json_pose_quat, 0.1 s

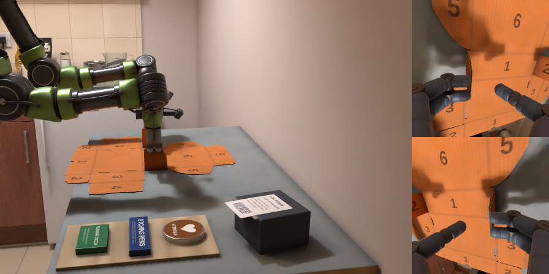R 568 -105 72, 1 33 -94, 0 -94 -33, 33, tips 0 -29 129, 12 21 127, -12 21 127. L 568 100 71, 1 -33 -94, 0 -94 33, 32, tips 0 29 130, 12 -20 127, -12 -20 127. Base. Camera 523 -1341 444, 15 95 -27, 99 -16 0
{"right": {"position": [0.568, -0.105, 0.072], "rotation": [0.166, -0.986, -0.001, -0.004], "gripper": 0.033, "thumb": [0.000, -0.029, 0.129], "index": [0.012, 0.021, 0.127], "middle": [-0.012, 0.021, 0.127]}, "left": {"position": [0.568, 0.100, 0.071], "rotation": [0.167, 0.986, 0.001, 0.003], "gripper": 0.032, "thumb": [0.000, 0.029, 0.130], "index": [0.012, -0.020, 0.127], "middle": [-0.012, -0.020, 0.127]}, "base": [0.000, 0.000, 0.000]}

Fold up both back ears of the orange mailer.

{"right": {"position": [0.568, -0.081, 0.060], "rotation": [0.247, -0.969, 0.001, 0.001], "gripper": 0.036, "index": [0.012, 0.025, 0.130], "middle": [-0.012, 0.025, 0.130]}, "left": {"position": [0.568, 0.076, 0.060], "rotation": [0.248, 0.969, 0.001, 0.002], "gripper": 0.036, "index": [0.012, -0.025, 0.130], "middle": [-0.012, -0.025, 0.131]}}
